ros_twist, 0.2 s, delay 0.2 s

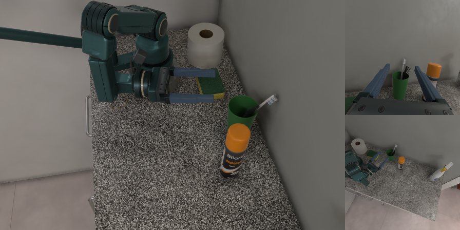R 219 59 164, 50 86 9, 87 -50 0, 70. Camera 687 -225 735, -58 24 -78, 39 92 -1

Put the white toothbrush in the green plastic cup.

finished: true
